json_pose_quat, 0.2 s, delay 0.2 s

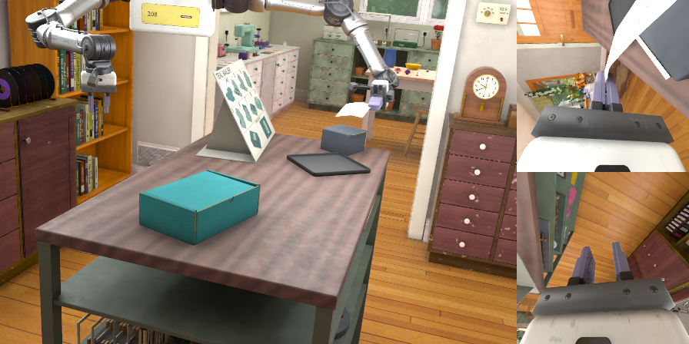R 598 -123 1007, 0 0 -100, 29 -96 0, 30. L 327 733 1029, 86 -35 -35, -30 20 -93, 0. Base. Camera 2220 317 1371, -95 2 -31, 0 100 8
{"right": {"position": [0.598, -0.123, 1.007], "rotation": [0.001, -0.989, -0.145, -0.001], "gripper": 0.030}, "left": {"position": [0.327, 0.733, 1.029], "rotation": [0.334, -0.432, 0.701, -0.459], "gripper": 0.000}, "base": [0.000, 0.000, 0.000]}

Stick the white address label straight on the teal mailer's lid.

{"left": {"position": [0.326, 0.733, 1.046], "rotation": [0.305, -0.452, 0.696, -0.467]}}
